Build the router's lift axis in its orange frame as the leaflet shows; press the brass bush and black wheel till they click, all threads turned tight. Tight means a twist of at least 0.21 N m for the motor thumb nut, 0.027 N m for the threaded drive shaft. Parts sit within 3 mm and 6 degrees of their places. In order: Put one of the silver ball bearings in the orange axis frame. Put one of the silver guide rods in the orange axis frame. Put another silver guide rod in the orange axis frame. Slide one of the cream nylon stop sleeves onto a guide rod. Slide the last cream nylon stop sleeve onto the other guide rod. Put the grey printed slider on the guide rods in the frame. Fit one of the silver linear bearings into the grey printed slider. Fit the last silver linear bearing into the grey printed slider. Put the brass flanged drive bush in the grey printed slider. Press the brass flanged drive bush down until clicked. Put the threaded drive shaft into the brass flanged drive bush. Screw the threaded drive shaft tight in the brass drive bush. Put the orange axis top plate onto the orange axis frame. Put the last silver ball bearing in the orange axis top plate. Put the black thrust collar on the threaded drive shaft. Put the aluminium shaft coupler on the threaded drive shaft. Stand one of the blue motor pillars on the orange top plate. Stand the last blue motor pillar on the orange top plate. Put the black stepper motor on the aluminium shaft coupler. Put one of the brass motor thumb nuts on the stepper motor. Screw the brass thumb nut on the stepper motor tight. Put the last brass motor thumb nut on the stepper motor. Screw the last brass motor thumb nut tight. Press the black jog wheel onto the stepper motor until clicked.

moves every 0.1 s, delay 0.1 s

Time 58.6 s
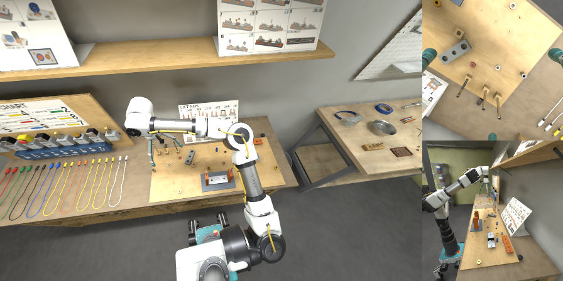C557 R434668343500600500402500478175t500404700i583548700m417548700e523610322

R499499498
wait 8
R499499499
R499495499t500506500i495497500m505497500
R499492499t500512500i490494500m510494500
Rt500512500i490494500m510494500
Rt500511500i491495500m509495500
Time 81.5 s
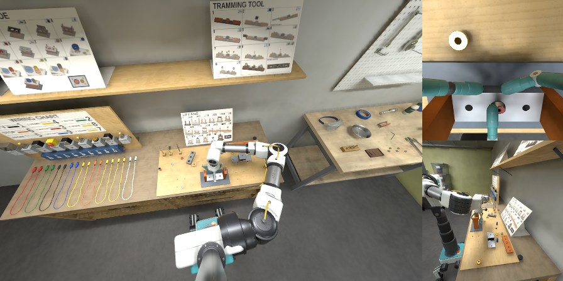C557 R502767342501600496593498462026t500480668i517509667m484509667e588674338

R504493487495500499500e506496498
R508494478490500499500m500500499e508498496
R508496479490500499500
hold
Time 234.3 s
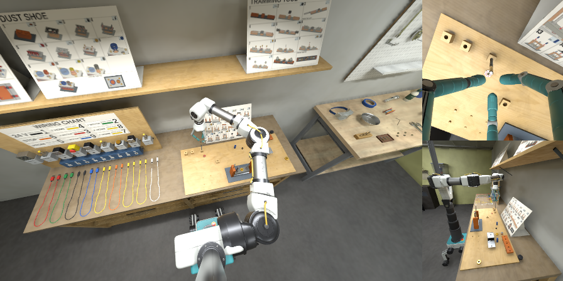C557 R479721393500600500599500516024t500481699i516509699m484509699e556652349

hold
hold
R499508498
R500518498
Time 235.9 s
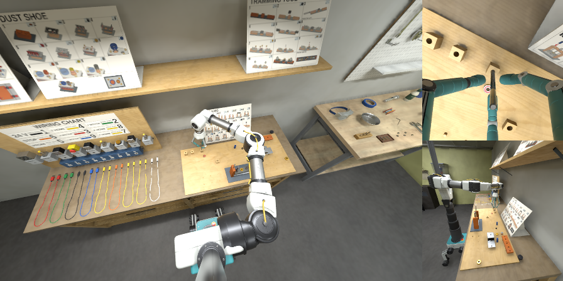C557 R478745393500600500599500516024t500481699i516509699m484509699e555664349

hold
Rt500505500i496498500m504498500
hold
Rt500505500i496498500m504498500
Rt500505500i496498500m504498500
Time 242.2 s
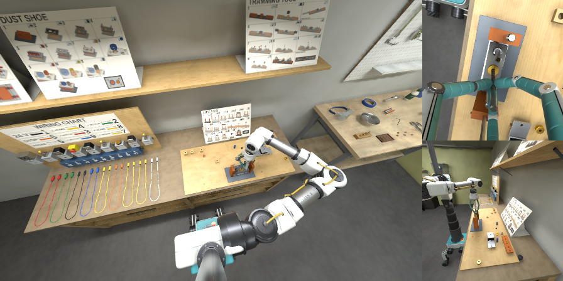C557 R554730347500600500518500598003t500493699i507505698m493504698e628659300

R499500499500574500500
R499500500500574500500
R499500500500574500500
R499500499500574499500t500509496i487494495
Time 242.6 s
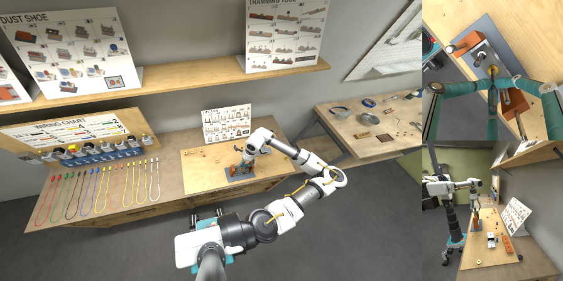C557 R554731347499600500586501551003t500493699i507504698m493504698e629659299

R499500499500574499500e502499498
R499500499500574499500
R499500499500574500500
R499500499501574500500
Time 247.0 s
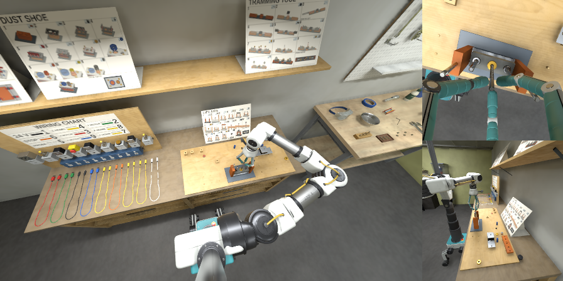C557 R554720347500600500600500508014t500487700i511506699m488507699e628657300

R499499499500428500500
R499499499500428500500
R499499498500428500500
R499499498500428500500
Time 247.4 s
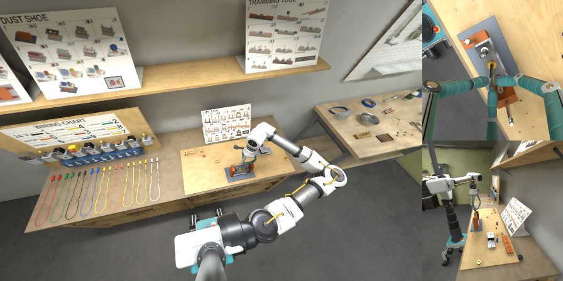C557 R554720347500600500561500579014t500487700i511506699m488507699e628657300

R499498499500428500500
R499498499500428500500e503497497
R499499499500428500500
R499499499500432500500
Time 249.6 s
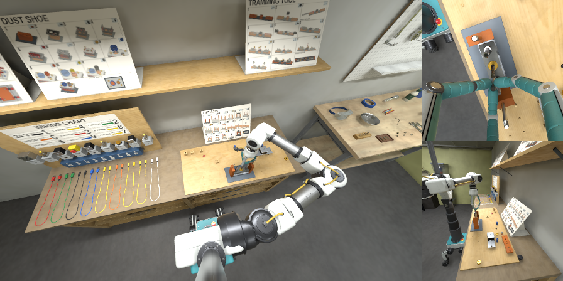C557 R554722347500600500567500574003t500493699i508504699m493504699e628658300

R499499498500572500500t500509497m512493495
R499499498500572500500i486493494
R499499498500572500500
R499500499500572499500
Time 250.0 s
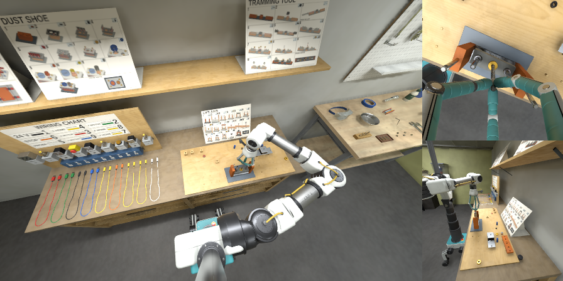C557 R554722347500600500600500500003t500493699i508504699m493504699e628659300

R499499499500572499500
R499499499500572499500
R499499499501572500500
R499499498501572500500
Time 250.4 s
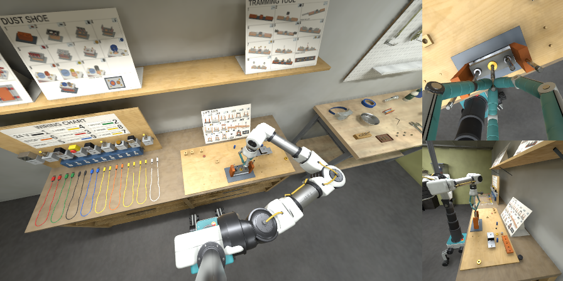C557 R554722347500600500567500426003t500493699i508504699m493504699e628659301

R499499498500571500500
R499499498500571500500
R499499499500572500500
R499499499500572499500
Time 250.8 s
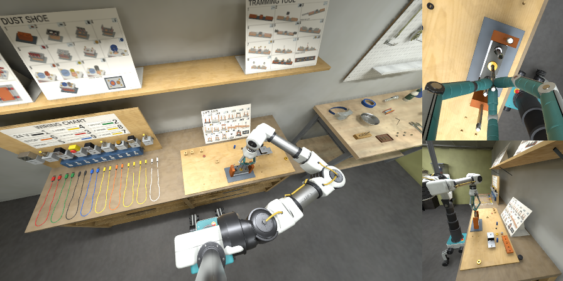C557 R554722347500600500491500400003t500493699i508504699m493504699e628660300

R499499498500572499500
R499499499500572500500i486494494
R499499499500572500500
R499499499500572500500
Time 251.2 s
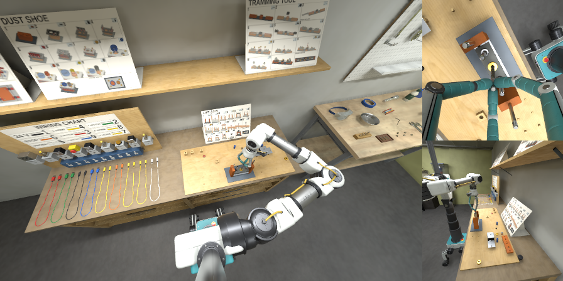C557 R554723347500600500420500440003t500493699i507504699m493504699e628660300

R499499498500572500500
R498499498500568500500
R498499499500549500500
hold
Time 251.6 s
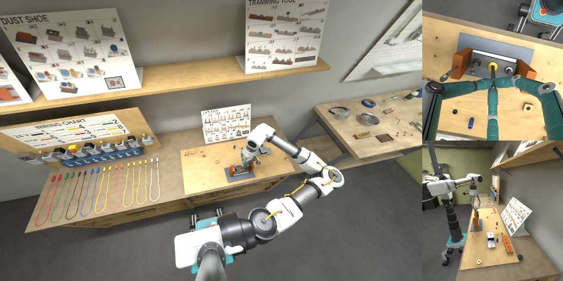C557 R554723347500600500402500518003t500493699i507504699m493504699e628661300

hold
Re504490496
R499498498
hold
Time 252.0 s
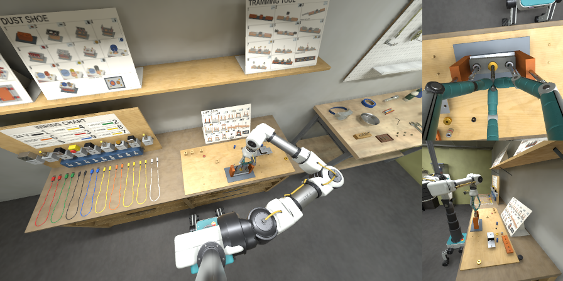C557 R553723347500600500408500540003t500493699i507504699m493504699e628660301

hold
hold
hold
R499498499500499500500t500504498i493497497m507497497
R499498499500494500500t500501500i500500501m500500501
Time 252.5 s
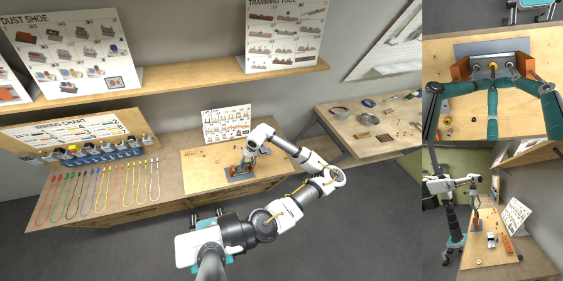C557 R553723347500600500408500540003t500493699i507505699m493504699e628658300

R499498498500476500500t500499500i501500500m499500500
R499498498500456500500t500498500i501501500m499501500
R499498498500440500500t500498500i501501499m498501499
R499498499500433500500t500498500i502501500
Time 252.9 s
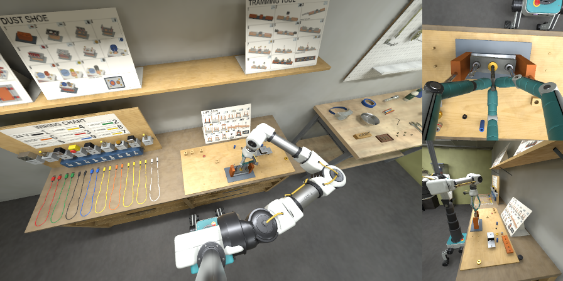C557 R553723347500600500402500518007t500491699i509506699m491505699e628659300

R499499499500430500500t500498500
R499499499500428500500t500498500
R499499498501428500500t500498500i501500500m499501500
R499499499501428500500m499501500e503497496
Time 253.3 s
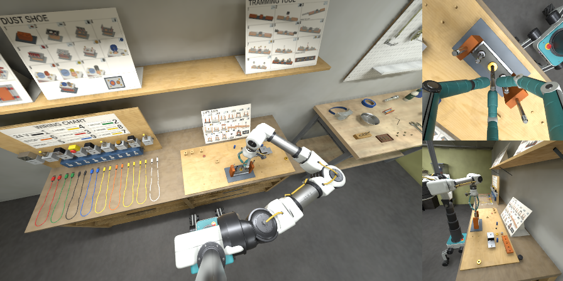C557 R554723347500600499418500443011t500488699i510506699m490506699e628659301

R499499498500428500500i501500500m499501501
R499498499500428500500
R499498499500428500500
R499499499500428500500
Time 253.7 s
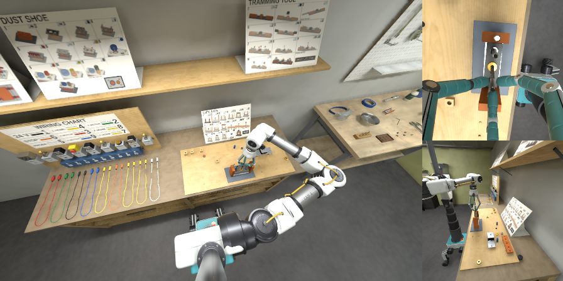C557 R554722347500600500488500401014t500487699i511506699m488507699e628658300

R499499498500428500500
R499499498500429500500
R499499498500429500500
R499499499500428500500e503498496
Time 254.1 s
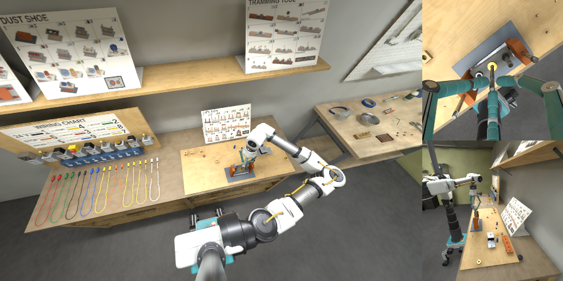C557 R554722347500600500565500424014t500487699i511506699m488507700e628659300

R499498499500428500500
R499498499500428500500
R499499498500428500500
R499499499500428501500
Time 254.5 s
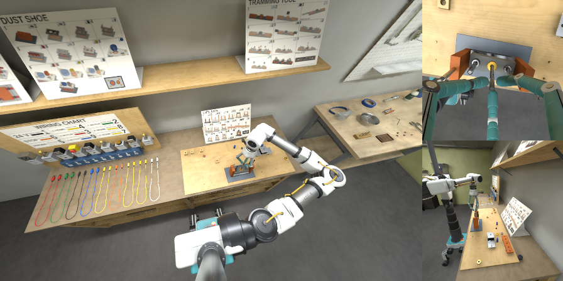C557 R554722347500600500600500497014t500487699i511506699m488507700e628659300

R499499499500428500500
R499499499500428500500
R499499499500428500500e502498497
R499499498500429500500
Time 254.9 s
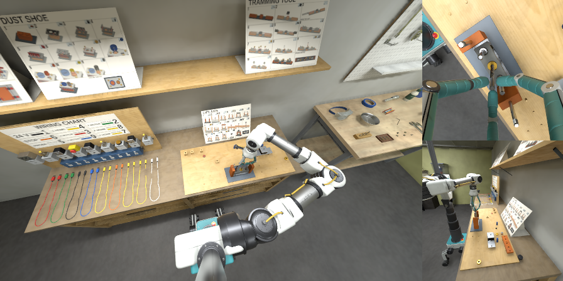C557 R554722347500600500569500572014t500487699i511506699m488507700e628659300

R499498499500429500500
R499498498500428500500
R499499499500428500500
R499499499500432500500
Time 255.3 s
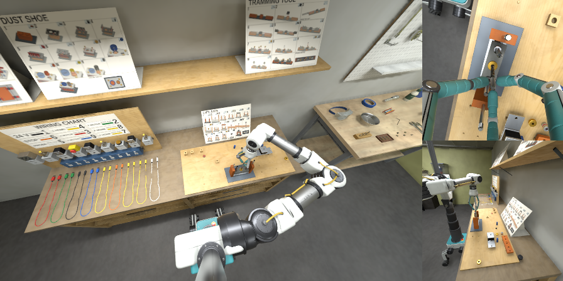C557 R554722347500600500493500600014t500487699i511506699m488507700e628659300

R499499499500451500500
hold
hold
hold
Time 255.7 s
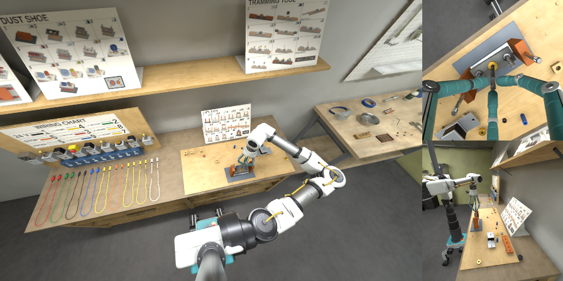C557 R554722347500600500437500577014t500487699i511506699m488507700e628659300

hold
hold
R499499498500501500500t500504500i496498500m504497500
R499499498500506500500
R499499498500524500500
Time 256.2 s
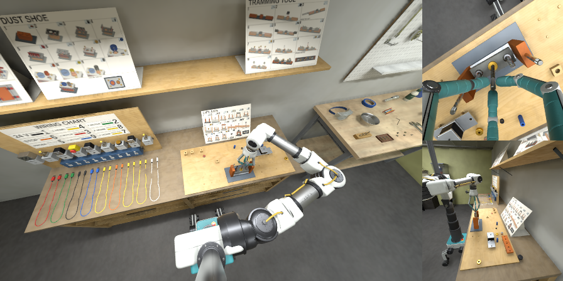C557 R554722347500600500436500577009t500489699i509505699m491506700e628659300

R499499499500544499500t500503499i495497498m505497498e503497497
R499499499500560499500t500506498i490494496m510494496
R498499499500568500500t500507498m510494496
R499499499500571500500t500507497i488495495
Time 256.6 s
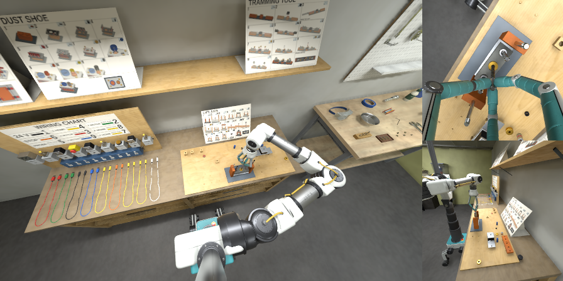C557 R554723347500600500480500598004t500491699i508503699m494504699e628659300

R499499498500572500500t500508497i487495495m510493495
R499499499500572500500t500509497i486495495m511492495
R499499499501572500500t500508497
R499499499501572500500m510492495e502497496
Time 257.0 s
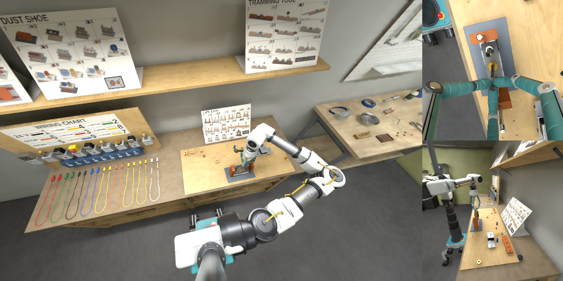C557 R554723347500600500559501581003t500492698i508503699m494504699e628659300

R499499498500572500500
R499499498500572500500
R499500499500571500500
R499499499500571499500
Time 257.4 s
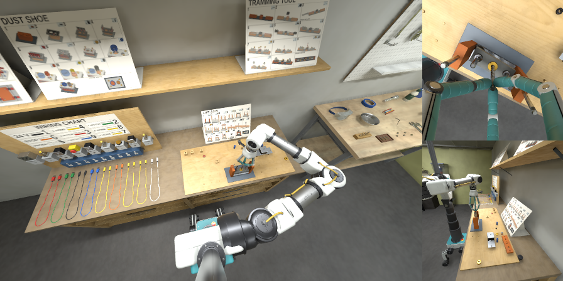C557 R554723347500600500599500510003t500492698i508503699m494504699e628659300

R499499499500572499500
R499499499500572500500
R499499499500572500500
R499499498500572500500e503497496
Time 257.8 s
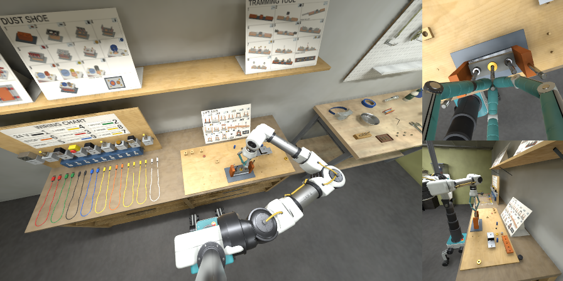C557 R554724347500600500575500433003t500492698i508503699m494504699e628660300

R499499498500572499500
R499499499500572499500i486496495m510491495
R499499499500572499500
R499500499500572500500
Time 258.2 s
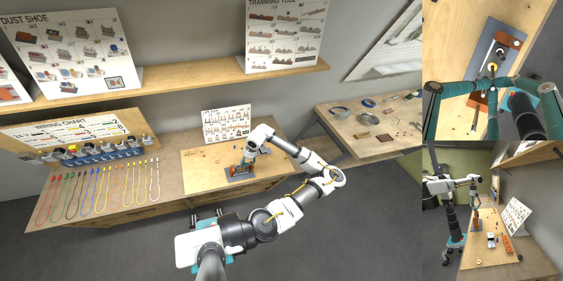C557 R554724347500600500501500400003t500492698i507504699m494504699e628659300

R499499498501572500500
R499499498501572500500
R499499498500572500500
R499499499500572500500e502498497
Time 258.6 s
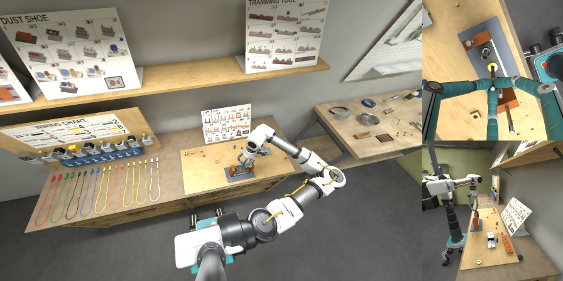C557 R554724347500600500426500432003t500492698i507504699m493504699e628659300

R499499499500572500500
R499499499500572500500
R499499499500568500500
R499499499500548500500
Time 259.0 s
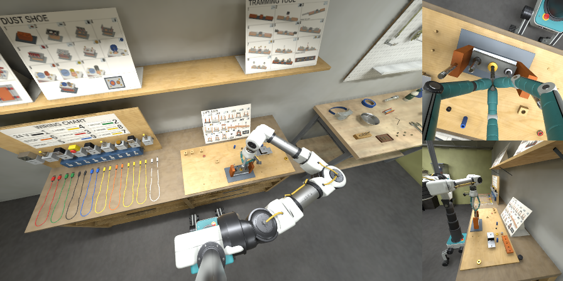C557 R554724347500600500400500509003t500492698i507504699m493504699e628659300

R499499499500526500500
Rt500506498i488496496m508493496
Rt500505498i491498496m506494497
hold
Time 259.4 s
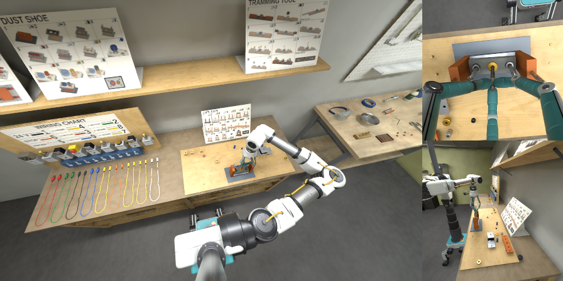C557 R554724347500600500408500540003t500492698i507504699m493504699e628659300

hold
R499498498500498500500t500503499i495498498m504497498
R499498498500494500500t500500501i500500501m501500500
R499498498500476500500t500499500i501500500m499500500
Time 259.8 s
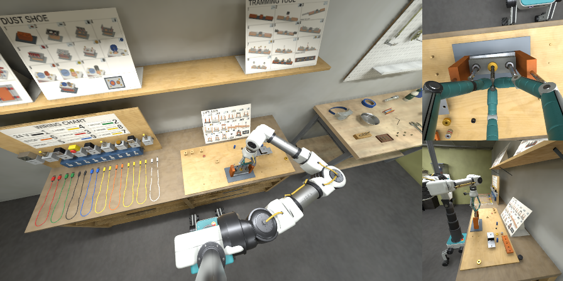C557 R554724347500600500408500539004t500492698i508504699m493504699e628659300

R499498499500456499500t500498500i501501500m499501500
R499498499500440499500i501501500m498501500e501497499
R499498499500433500500
R499498499500430500500i501501500
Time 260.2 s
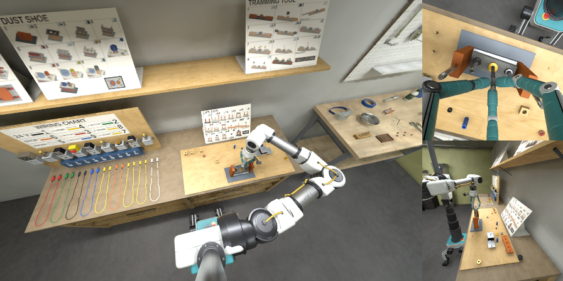C557 R554724347500600500400500490009t500489699i509505699m491505699e628659300

R499499498500429500500t500499500i502501500m498501500
R499499498500428500500t500498500
R498499498500428500500t500498501
R499498499500428500500
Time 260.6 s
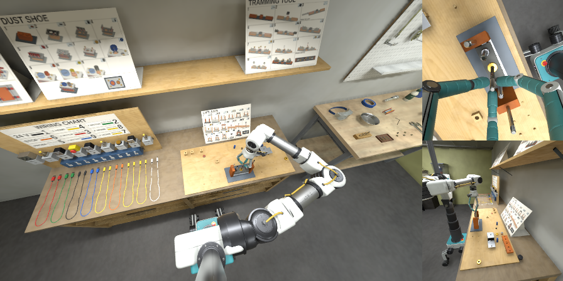C557 R554724347500600500439500420013t500488699i511506699m489506699e628659300

R499499499500428500500
R499499499500428500500e503499496
R499499499500428500500
R499498499500428500500
